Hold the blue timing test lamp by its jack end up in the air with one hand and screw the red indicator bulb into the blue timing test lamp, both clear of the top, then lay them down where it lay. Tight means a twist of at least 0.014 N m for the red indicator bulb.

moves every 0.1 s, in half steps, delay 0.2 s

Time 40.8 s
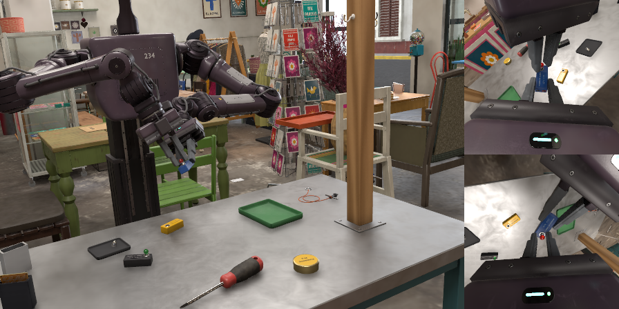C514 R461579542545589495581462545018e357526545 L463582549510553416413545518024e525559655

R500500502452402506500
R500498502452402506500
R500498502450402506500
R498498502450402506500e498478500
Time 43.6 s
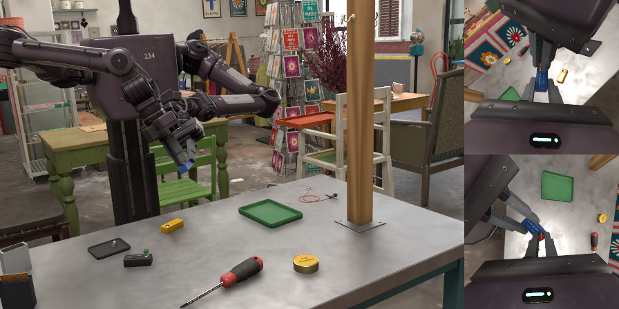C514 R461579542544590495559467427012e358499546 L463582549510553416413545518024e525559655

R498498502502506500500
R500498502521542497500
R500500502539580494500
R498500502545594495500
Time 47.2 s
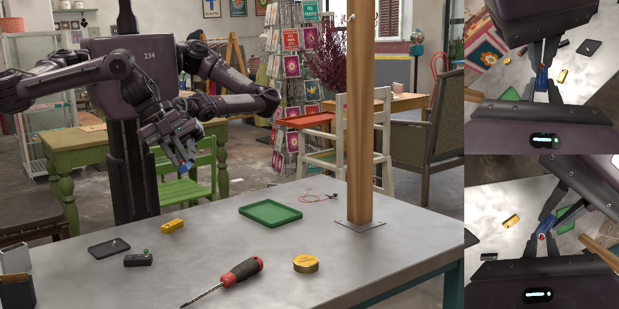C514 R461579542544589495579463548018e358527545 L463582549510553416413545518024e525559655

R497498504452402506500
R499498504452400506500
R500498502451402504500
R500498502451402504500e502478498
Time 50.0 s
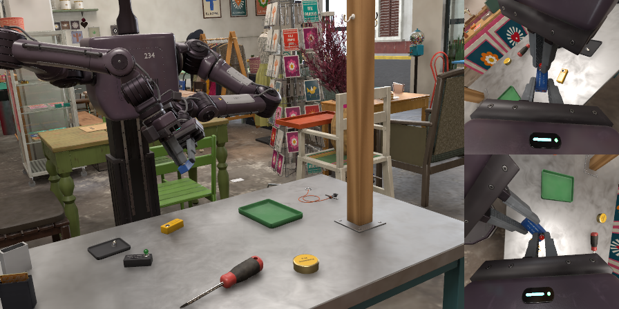C514 R461579542544590495559467427010e358499546 L463582549510553416413545518024e525559655

R497498504504506499500
R500498502521540497500
R500500502539578496500e503514496
R498500502547596496500
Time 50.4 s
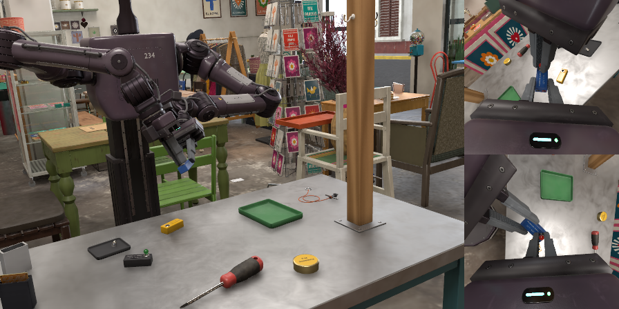C514 R461579542544589495548472417010e357500546 L463582549510553416413545518024e525559655

R497498504547598496500
R497500504548598494500
R499500504548598494500
R498500502549598496500
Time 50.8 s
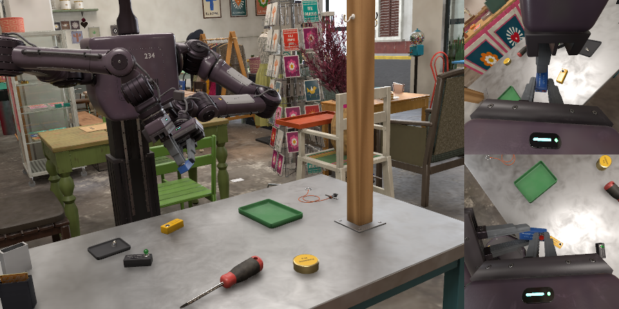C514 R461579542544590495487501401010e357504545 L463582549509553416413545518024e525559655

R500498502549598496500e505518497
R500498502548598494500
R499498504548598494500
R497500504549598496500
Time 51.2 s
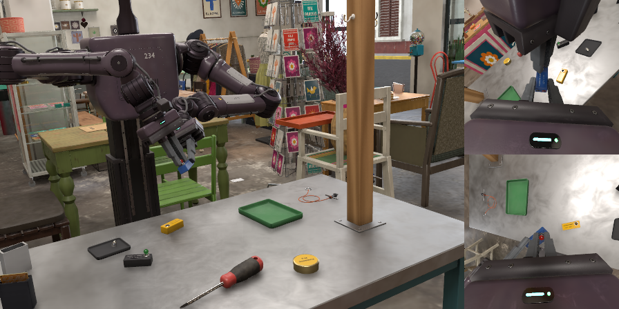C514 R461579542544589495421537451010e356510545 L463582549510553416413545518024e525559655

R498500502549598496500e504514499
R500498502547598496500
R499498504547598496500
R499498504550598494500
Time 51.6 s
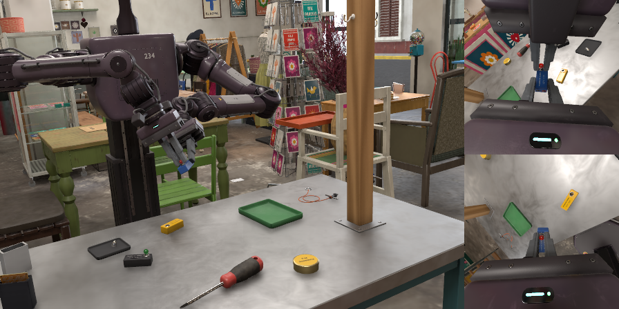C514 R461580542544590495415543531010e356514544 L463582549509553416413545519024e525560655

R497500504550598494500
R498498502549598496500
R498498502547598496500e508514499
R500498502547598496500
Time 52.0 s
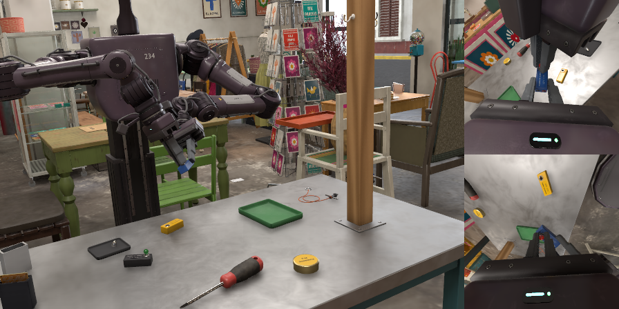C514 R461580542545589495457526587010e356519544 L463582549509553416413545519024e525560655

R499500504550598494500
R499500504550598494500
R498498502550598494500e504514501
R500498502548598494500
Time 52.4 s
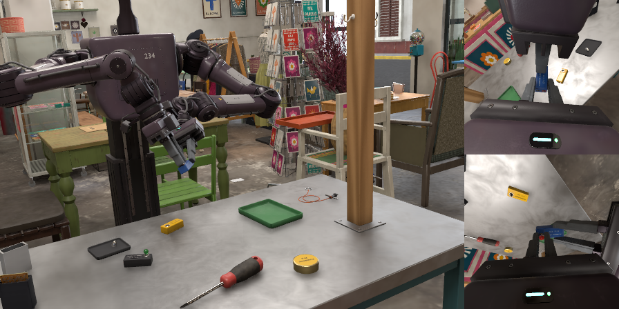C514 R461580542544589495538486591010e357524544 L463582549510553416413545519024e525559655

R500498502545592495508
R500498502529556497500
R500498502510520500500
hold
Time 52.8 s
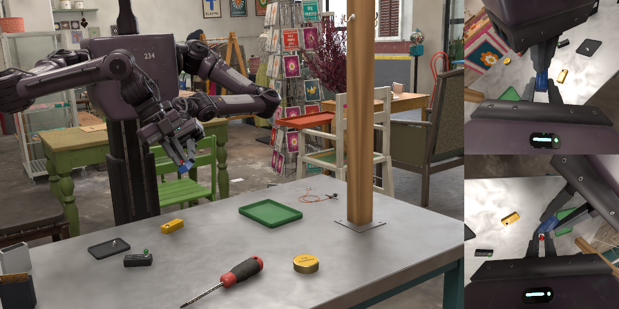C514 R461580542544589495580463548010e358526545 L463582549510553416413545518024e525559655

hold
hold
hold
hold
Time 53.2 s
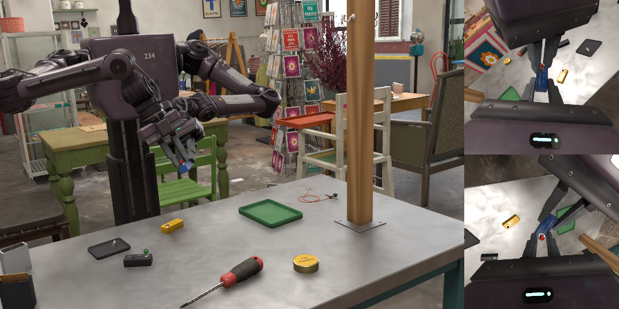C514 R461580542544590495581462544019e358527545 L463582549510553416413545518024e525559655

R493490503500500500506
R488480502
R476466500e476466500
R460458496e459454503 L500500500
R439460486e442456509 L503504492500504502500
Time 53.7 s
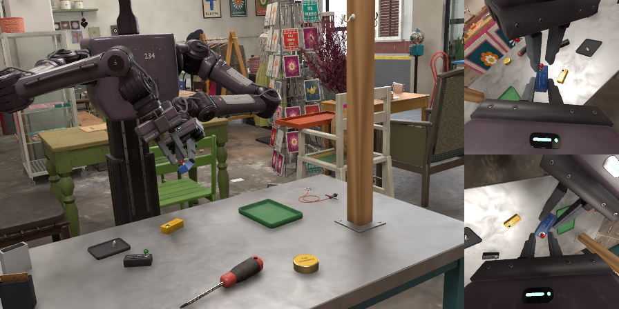C514 R459577542544590495581462544025e357526545 L463582549510553416413545518024e525559655

R422470479e428472517 L511512480501508504500
R415476474e425488524 L525524459504514511500e488522514
R419482473e431494525 L533534445505520517500
R439488478500500500500 L541540438507524519500
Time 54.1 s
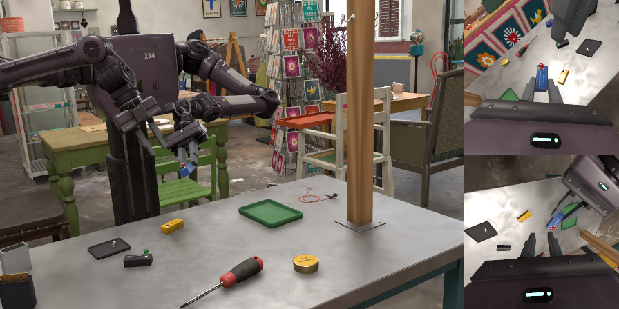C514 R445569538544590495581462544025e344517547 L465584545505554416412543522024e524560656

R463492488 L545538434509524520500
R485496495 L546538432509526522500
L546538432507526521500
L545538434507524519500
